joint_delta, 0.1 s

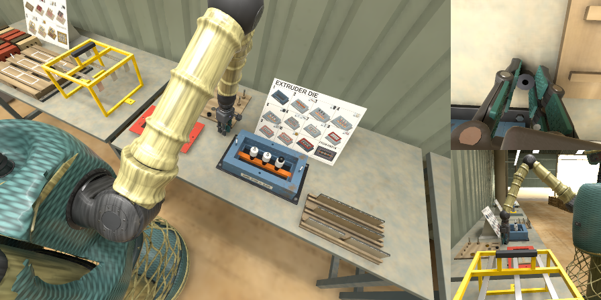R joints 137 18 -1 115 -33 -24 -46, 652 -342 23, 0 0 -100, 89 -46 0, 23. Torso joints 649. Base. Camera -53 -471 863, 57 9 -82, 23 -97 5

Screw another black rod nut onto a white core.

R512502500503501491498477 B500500500
